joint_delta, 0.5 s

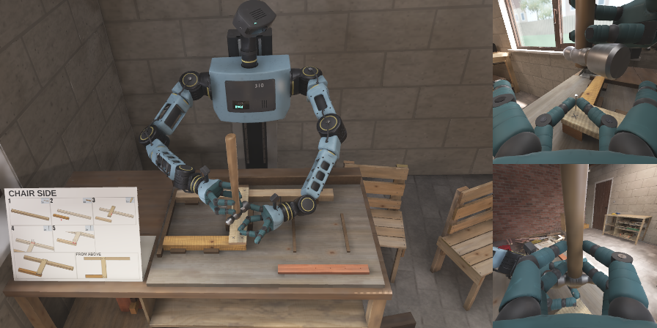R joints 56 35 -56 82 129 -18 23, 672 -39 202, 60 80 0, 80 -60 0, 16, tips 19 -16 130, 19 16 131, -19 17 131, -19 -17 130. L joints 79 18 -113 49 -136 -43 -42, 679 -21 107, 42 -91 1, -91 -42 0, 112, tips 19 91 116, 19 -91 117, -19 -6 131, -19 10 131. Torso joints 610. Base. Camera 1608 74 1083, -79 -6 -61, -3 100 -6

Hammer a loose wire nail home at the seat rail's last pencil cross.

R501501499501500501502485t500525487i501463477m501464478r501538475 L490493502489502499494500t500500500i500501500m500502499r500498499 B500500500
